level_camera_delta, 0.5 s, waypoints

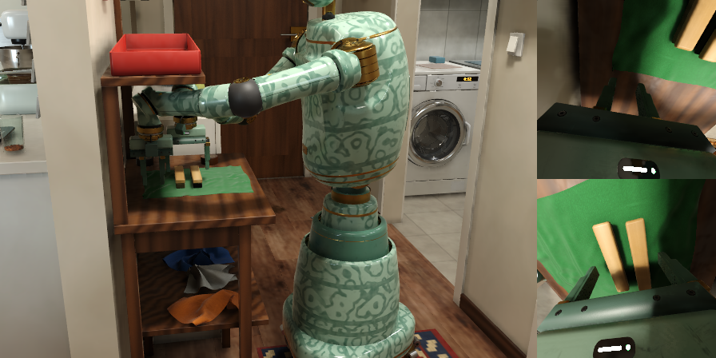R -239 493 1610, 1 100 -1, -98 1 -20, 104. L -311 486 1459, 0 100 0, 98 0 19, 35. Base. Camera 1324, 0 31 95, 100 0 0

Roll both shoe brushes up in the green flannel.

R496517499499501501500 L500500500501501500500 B500500500
